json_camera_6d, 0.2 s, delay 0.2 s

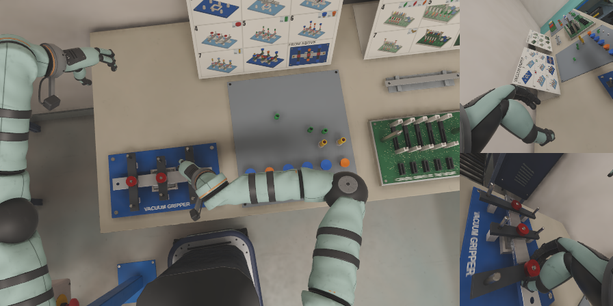R -109 62 988, 1 17 99, -72 -68 13, 32, tips 14 17 105, 20 61 106, 6 61 105. L -295 -180 789, 0 17 99, -79 61 -10, 50, tips 13 -8 105, 20 -71 106, 5 -71 106. Base. Camera 1042, 0 -17 -99
{"right": {"position": [-0.109, 0.062, 0.988], "rotation": [-0.692, 0.713, -0.113, -0.722, -0.680, 0.128], "gripper": 0.032, "thumb": [0.014, 0.017, 0.105], "index": [0.020, 0.061, 0.106], "middle": [0.006, 0.061, 0.105]}, "left": {"position": [-0.295, -0.180, 0.789], "rotation": [0.618, 0.775, -0.132, -0.786, 0.610, -0.099], "gripper": 0.050, "thumb": [0.013, -0.008, 0.105], "index": [0.020, -0.071, 0.106], "middle": [0.005, -0.071, 0.106]}, "base": [0.000, 0.000, 0.000]}

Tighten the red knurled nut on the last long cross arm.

{"right": {"position": [-0.110, 0.060, 0.987], "rotation": [-0.476, 0.867, -0.147, -0.879, -0.468, 0.087], "gripper": 0.031, "thumb": [0.013, 0.017, 0.105], "index": [0.019, 0.061, 0.106], "middle": [0.006, 0.061, 0.105]}, "left": {"position": [-0.297, -0.181, 0.789], "rotation": [0.618, 0.775, -0.132, -0.786, 0.610, -0.100], "gripper": 0.050, "thumb": [0.013, -0.008, 0.105], "index": [0.020, -0.071, 0.105], "middle": [0.005, -0.071, 0.106]}, "base": [0.000, 0.000, 0.000]}
